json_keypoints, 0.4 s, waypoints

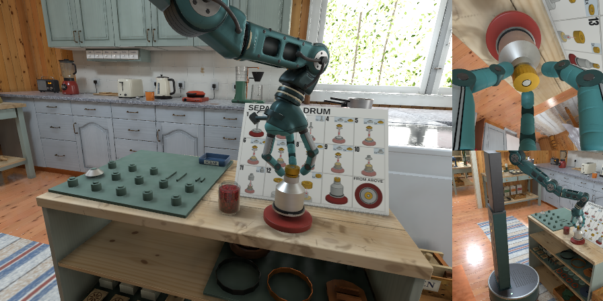R 475 -355 142, 14 -19 -97, 59 -77 24, 42, tips 0 -29 152, 25 14 152, -25 15 153. Base. Camera -102 -421 340, 89 37 -28, 39 -92 3
{"arm": {"points": [458.0, -331.6, 258.7, 456.9, -331.1, 134.8, 493.3, -378.7, 149.6], "thumb": [0.0, -29.3, 152.1], "index": [25.1, 14.5, 152.3], "middle": [-25.2, 14.6, 152.7]}, "base": [0.0, 0.0, 0.000]}

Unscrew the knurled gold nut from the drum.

{"arm": {"points": [483.3, -328.0, 257.8, 482.9, -326.2, 133.9, 464.4, -383.7, 148.7], "thumb": [0.0, -29.6, 152.2], "index": [25.4, 14.5, 152.4], "middle": [-24.8, 14.6, 152.4]}}
